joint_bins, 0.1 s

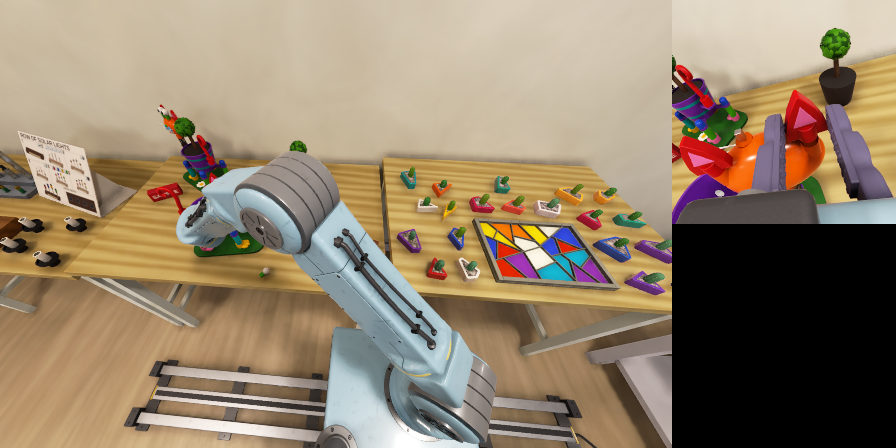R joints -62 42 6 91 -129 82 113, 483 518 285, 99 4 -12, 3 -100 -6, 30. Torso joints 513. Base. Camera 16 192 695, 63 6 -78, 10 -100 0

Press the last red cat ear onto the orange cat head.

128 129 128 129 127 128 129 71 128 128 128 128
